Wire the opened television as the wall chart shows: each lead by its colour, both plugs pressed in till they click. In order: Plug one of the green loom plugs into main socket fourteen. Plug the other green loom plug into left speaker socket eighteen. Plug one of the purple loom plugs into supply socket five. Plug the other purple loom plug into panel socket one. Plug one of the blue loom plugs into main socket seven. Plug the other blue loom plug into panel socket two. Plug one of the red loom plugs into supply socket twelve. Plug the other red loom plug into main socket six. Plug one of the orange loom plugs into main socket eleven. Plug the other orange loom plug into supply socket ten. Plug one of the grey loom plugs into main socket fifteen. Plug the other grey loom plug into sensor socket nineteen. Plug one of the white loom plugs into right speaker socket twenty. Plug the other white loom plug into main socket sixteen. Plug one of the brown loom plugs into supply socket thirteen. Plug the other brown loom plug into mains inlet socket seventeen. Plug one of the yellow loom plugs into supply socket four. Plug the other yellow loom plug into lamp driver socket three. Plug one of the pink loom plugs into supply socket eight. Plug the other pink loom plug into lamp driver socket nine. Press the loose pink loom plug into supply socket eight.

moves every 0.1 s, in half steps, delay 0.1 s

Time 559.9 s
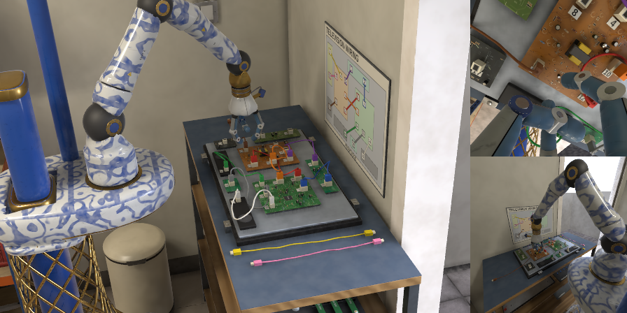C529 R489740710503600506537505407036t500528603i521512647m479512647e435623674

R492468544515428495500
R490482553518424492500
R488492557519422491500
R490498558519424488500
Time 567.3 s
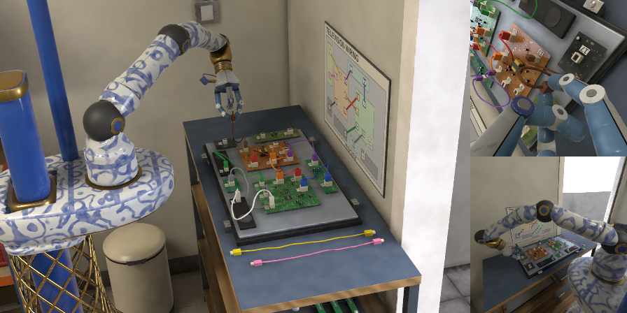C529 R479739737513573433485568571018t500528603i512501648m489502648e442662709

R500518489
hold
R501502499
R501500499
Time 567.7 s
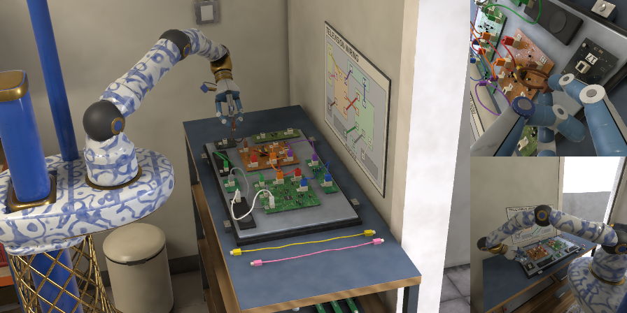C529 R479743734514568428486573566018t500528603i512501648m489502648e442666711

hold
R497500500
R490502499
R482506499
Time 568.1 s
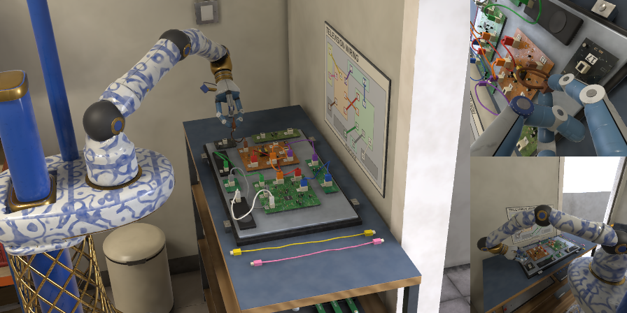C529 R478744733514568428486574566018t500528603i512501648m489502648e441665711

R469508499503500500500
R460512496504502501500
R466514493504502501500e503486494
R480516495
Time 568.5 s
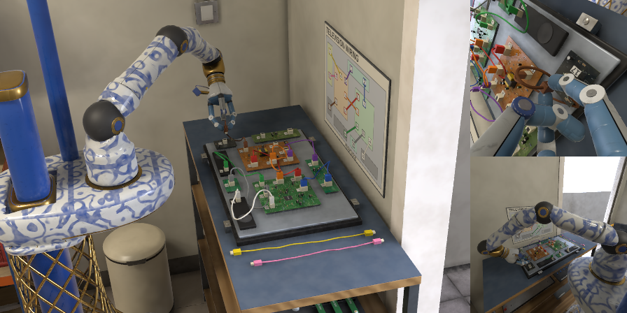C529 R471746733514569429486572568018t500528603i512501648m489502648e440662711

R493514496
R500510497
R504504498
hold
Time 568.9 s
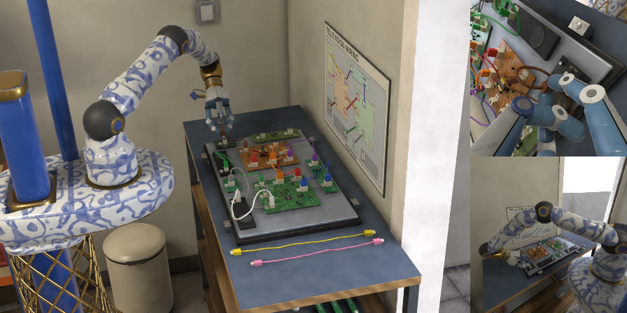C529 R470749732513570430486572568018t500528603i512501648m489502648e441662710

hold
hold
R501502499
R501504499
R503504497
